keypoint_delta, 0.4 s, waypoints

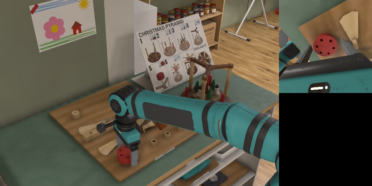R -44 803 846, 0 100 0, -49 0 87, 94. Camera 848, 0 55 84, 100 0 0

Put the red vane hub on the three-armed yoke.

R499503500482501535522501466
